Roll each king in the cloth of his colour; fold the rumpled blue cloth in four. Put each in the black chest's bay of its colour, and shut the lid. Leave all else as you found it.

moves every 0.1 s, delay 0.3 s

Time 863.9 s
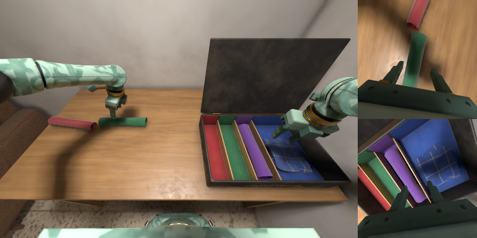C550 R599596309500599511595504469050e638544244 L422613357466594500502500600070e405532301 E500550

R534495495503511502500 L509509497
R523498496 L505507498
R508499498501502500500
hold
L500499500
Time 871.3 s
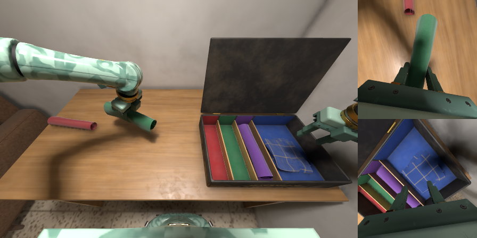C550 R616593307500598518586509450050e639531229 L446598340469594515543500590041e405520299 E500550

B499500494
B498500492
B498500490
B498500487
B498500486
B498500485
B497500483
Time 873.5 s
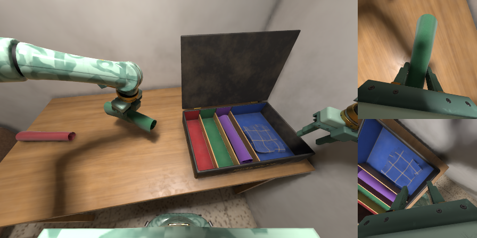C550 R616592307500598518586509450050e639531229 L446598340469594515543500590041e406520300 E500550

B497500485
B497499486
B498500488
B499500492
hold
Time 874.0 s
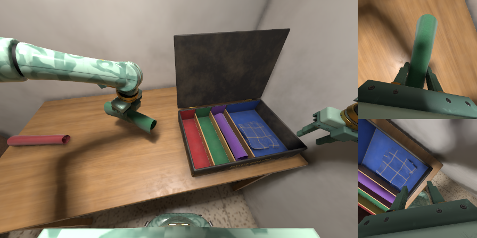C550 R616593307500598518586509450050e639531229 L446598340469594515543500590041e405520299 E500550

hold
hold
hold
L513497494500507500500
L525495489500513500500
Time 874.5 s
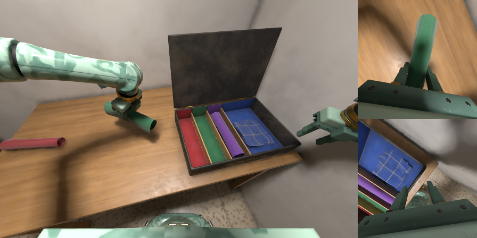C550 R616593307500598518586509450050e639531229 L446598340469594515543500590041e405520299 E500550

L532494487500516500500
L533494488500516500500
L533495489500516500500
L532496491500515500500
L534497491500516500500
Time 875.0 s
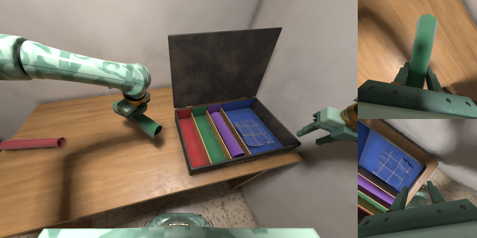C550 R616593307500598518586509450050e639531229 L457596336472594520559500581041e409519301 E500550

L535497492500516500500
L535498493499516500500
L536498494499516500500
L536499495500516499500
L536499496500515499500
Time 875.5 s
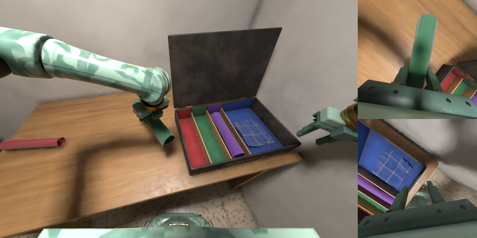C550 R616593307500598517586509450050e639531229 L475594332479594528580500560041e419518304 E500550

L537499497500512500500
L539500498500509500500
L541500499500508500500
L542501500500507499500
L542502501500507499500
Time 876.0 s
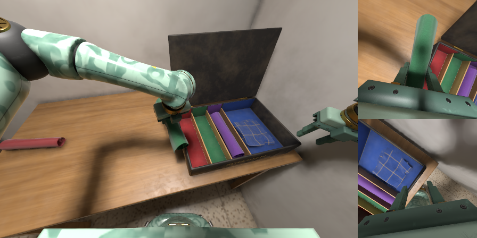C550 R616593307500598517586509450050e639531229 L496594330487594532593501537041e435521308 E500550

L541502503501507500500
L537502504501507500500
L534502504500507499500
L530504504
L527506504
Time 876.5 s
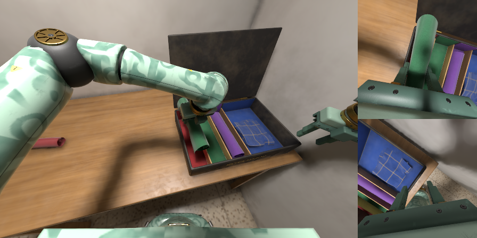C550 R616593307500598517586509450050e639531229 L516596330490594533597501526041e450525308 E500550

L524508504501500500500
L522509504
L519511505
L516511505
L509507503
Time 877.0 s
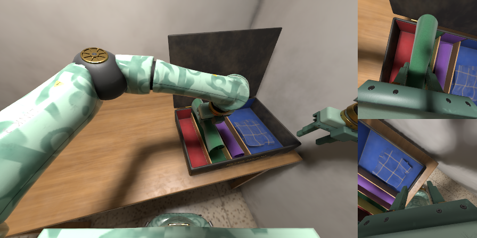C550 R616593307500598518586509450050e639531229 L532600333492594533598501521041e467532305 E500550

L503502501
hold
hold
hold
hold
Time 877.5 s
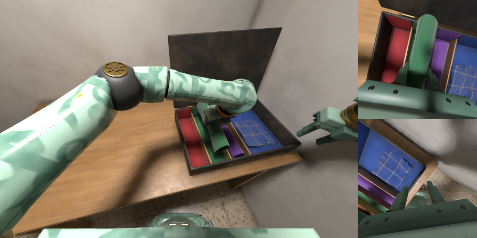C550 R616593307500598518586509450050e639531229 L537603334492594533598500521041e472536303 E500550

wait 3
L500510499500501499500
L502520498501501498500
L503523497501500498500
L503521497500500497500
L502519498500500497500
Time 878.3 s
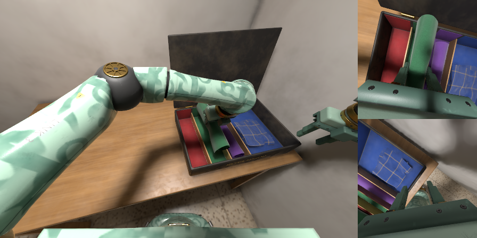C550 R616593307500598518586509450050e639531229 L537604334493594534598500521041e472537303 E500550

L501517499501500498500
L501515499
L501513499
L500511500
L499509500
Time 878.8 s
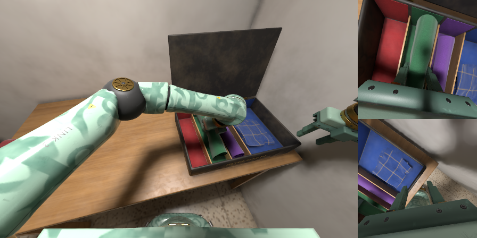C550 R616593307500598518586509450050e639531229 L538616333497594534598495521041e472544303 E500550

L499508500
L500507499
L500506499
L499504500
L498503500500500501500
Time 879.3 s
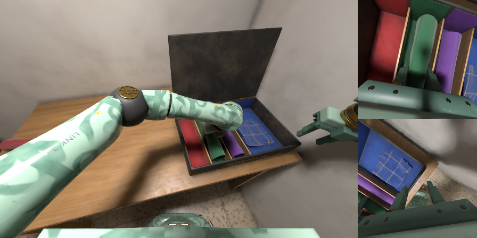C550 R616593307500598518586509450050e639531229 L538622333497594535598495521041e472548302 E500550

L497503499
L497503498499500501500
L498502499499500501500
L499502500500500502500
L500502499500500502500
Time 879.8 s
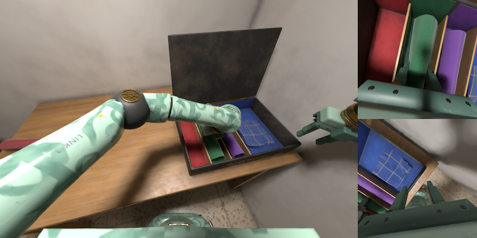C550 R616593307500598518586509450050e639531229 L537625333496594535598496521041e473550302 E500550

L500502499500500502500
L500502500
L499501500500500501500
hold
hold
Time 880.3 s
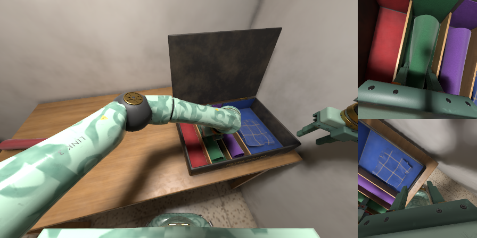C550 R616593307500598518586509450050e639531229 L537627333494594534598499521041e474551301 E500550

hold
L501500500500500500508
L502500500
hold
hold
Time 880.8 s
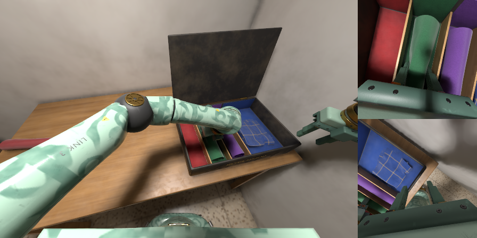C550 R616593307500598518586509450050e639531229 L537627333493594534598500521049e475552301 E500550

hold
L501495498
L501491496
L502487495
L502485494e499487502
L501483493e499485503
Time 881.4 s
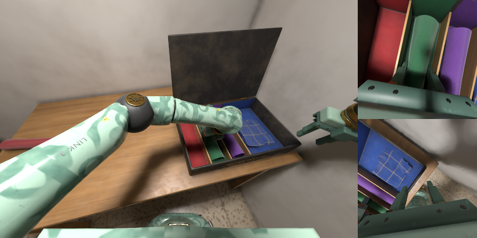C550 R616593307500598517586509450050e639531229 L537626333492594534598500521049e475551301 E500550

L501481492e499485502
L501478492
L501477493
L498477495
L494477498
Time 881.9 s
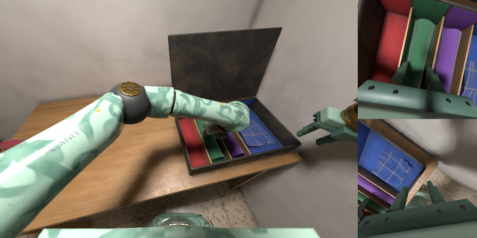C550 R616593307500598518586509450050e639531229 L538618329493594534598500521049e474545302 E500550

L491477501
L489478502
L492486502
L497495501
L500499500
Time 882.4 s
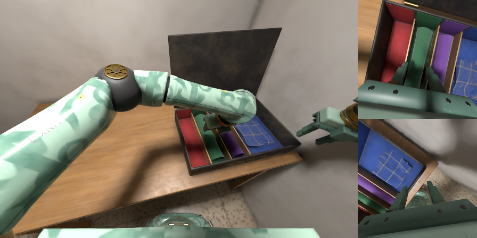C550 R616593307500598518586509450050e639531229 L535604329493594534598500521049e470535304 E500550

hold
L497499499500500500521
L484497499500497500500
L469494499499494500500
L460493499499492499500
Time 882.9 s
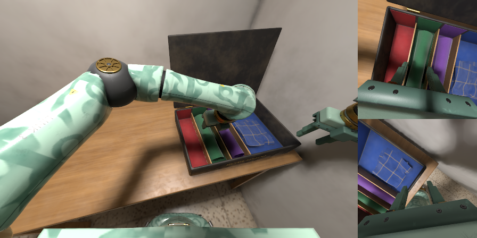C550 R616593307500598518586509450050e639531229 L535603329493594533598500521049e469534304 E500550

L459493498499492499500
L458493498498492500500
L458493498498492500500
L457495498499491500500
L458495498499491500500
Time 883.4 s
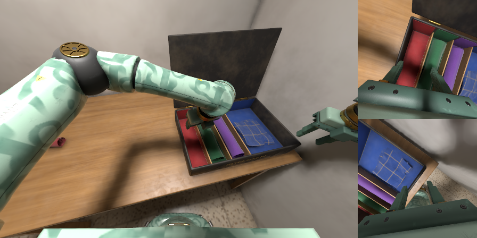C550 R616593307500598518586509450050e639531229 L516600328490595531594499533070e452528308 E500550

L457496498498492500500
L456496498498492500500
L456498498498492500500
L455498498499491500500
L455499498499491500500
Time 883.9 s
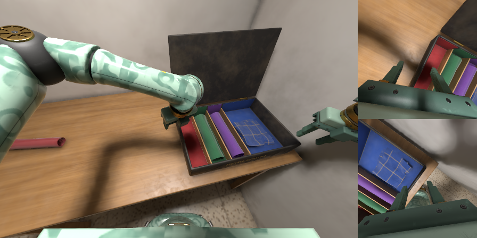C550 R616593307500598518586509450050e639531229 L496597328487595528589499545070e436524309 E500550

L454500498499490500500
L452500499499490499500
L450500499499490499500
L450500499499490500500
L449500498499490500500
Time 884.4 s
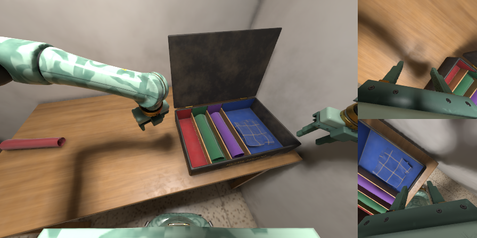C550 R616593307500598518586509450050e639531229 L472597327484596523580499559070e416522304 E500550

L450500498499490499500
L448501499499490499500
L448501499499490500500
L448501498499490500500
L449500498499490500500
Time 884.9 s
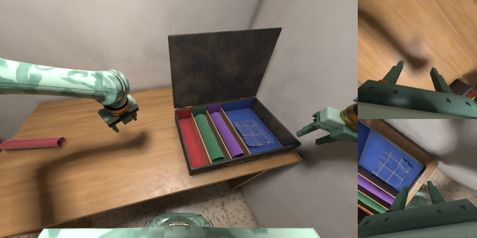C550 R616593307500598518586509450050e639531229 L445597327482597519568498573070e393523292 E500550

L449500499499490500500
L448501499499490499500
L450502499499490499500
L451502498499490500500
L453501498500490500500
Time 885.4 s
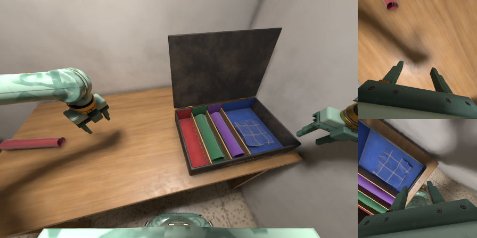C550 R616593307500598518586509450050e639531229 L418598327480597514554499584070e376527276 E500550

L454501498500490500500
L454501498499490500500
L457501498499490499500
L459502498500490499500
L461502498500491500500e496501489
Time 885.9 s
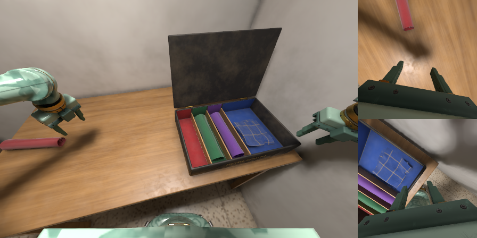C550 R616593307500598518586509450050e639531229 L390599326480598508536500593070e367533259 E500550

L462503498500493500500e497500491
L463504499500494500500
L464506499500493500500
L464508498500493500500
L465509498500494499500
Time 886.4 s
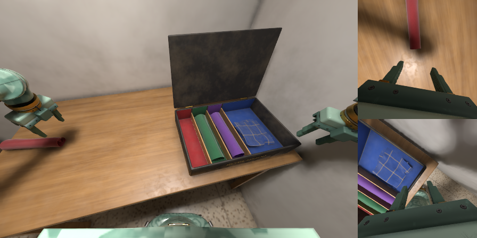C550 R616593307500598518586509450050e639531229 L371600325481598505523500597070e365534254 E500550

L467509498500494499500
L468510498500493500500
L468511498500493500500
L468512498500494500500
L470513498501494500500
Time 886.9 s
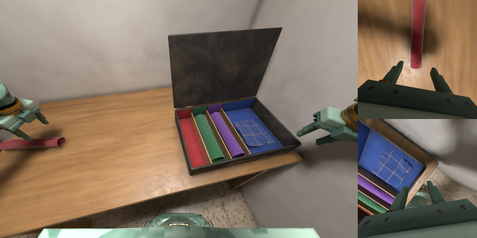C550 R616592307500598518586509450050e639531229 L350606325482598502509500600070e365536254 E500550

L471513498501493500500
L471514498500493500500
L474513499500494500500
L484508500e504502512
Le502498504
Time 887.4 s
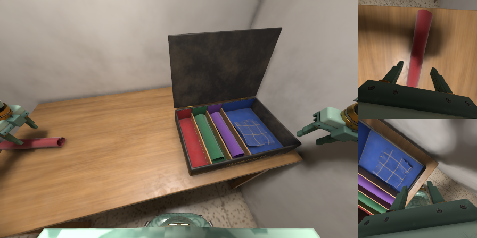C550 R616592307500598518586509450050e639531229 L335612324482598500498500600070e366538258 E500550

hold
hold
hold
hold
hold
